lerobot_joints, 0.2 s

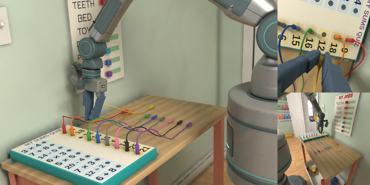R joints 10 51 92 10 32 99, 649 -81 89, 10 8 -99, 88 -47 5, 10. Torso joints 179. Base. Camera 187 1064 535, 23 -93 -29, -97 -22 -5
{"j1.pos": 9.7, "j2.pos": 50.7, "j3.pos": 92.0, "j4.pos": 10.5, "j5.pos": 32.4, "j6.pos": 99.5, "grip.pos": 11, "t1.pos": 179.1, "forward.pos": 0.0, "left.pos": 0.0, "turn_left.pos": 0.0}

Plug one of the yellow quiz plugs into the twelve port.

{"j1.pos": 5.6, "j2.pos": 52.2, "j3.pos": 88.1, "j4.pos": -1.6, "j5.pos": 37.2, "j6.pos": 113.8, "grip.pos": 0, "t1.pos": 179.1, "forward.pos": 0.2, "left.pos": -0.1, "turn_left.pos": 0.0}
